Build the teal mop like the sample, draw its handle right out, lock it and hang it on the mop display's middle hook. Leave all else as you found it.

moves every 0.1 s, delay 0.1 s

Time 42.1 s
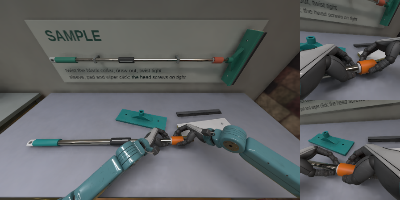C541 R534617312428567486505525597034t511520624i522568626m504571625e619586242 L521619311577563502503500400013t509468624i521439625m504441625e428614245 E500541

R504500501t501504499i499497499
R503500501t501504499
hold
Lt503483495
hold
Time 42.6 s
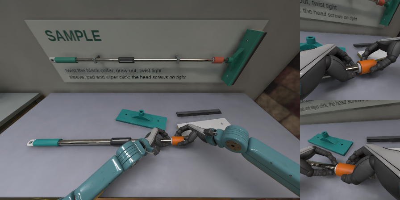C541 R536617312427567486505525597034t514520624i521568625m504571625e619586241 L521620311577564502503500400013t509468624i521439625m504441625e428614246 E500541

Rt500503500i500498500
Rt500501500i500499500m500499500
Rt500499500i500501500m500501500
Rt500499500i500502500m500502500
Rt500498500i500502500m500503500
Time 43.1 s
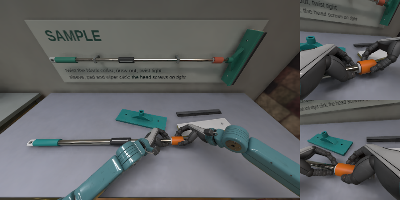C541 R536617312428568486505525597036t514519624i521569626m504572625e619586241 L521620311577564502503500400013t508468624i521439625m504440625e428614245 E500541

Rt500497500i500503500m500503500
Rt500494500i500507500m500505500
Rt501492500i500512500m500508500
Rt501495500 Lt503483495
hold
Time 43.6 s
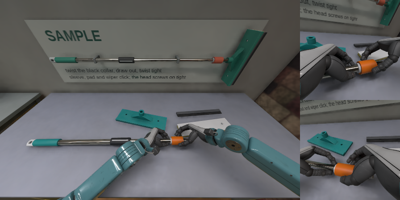C541 R536617312428568486505525597052t514512624i522579626m504580626e619586241 L521620311577564502503500400013t508468624i521439625m504441625e428614245 E500541

hold
hold
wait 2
R503496500t501499500i500501500m500501500
R506490501 Lt502484495
R511481502m500501500 L500501499
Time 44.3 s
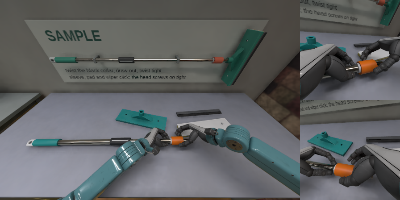C541 R537616312428568486505525597057t515511624i522583626m504583626e620584241 L521620311577564502503500400013t507468624i521439625m504440625e428614245 E500541

R515474503 L500503498
R515472506501500501500 L500508495500501501500
R510475509502501502500 L500513493t502488496i500508497m501503498
R500484514503503504500 L500514493500501502500t501496499i500503499m500501499
R489493518505504506500 L500513493500502502500t500501500i500499500m500499500
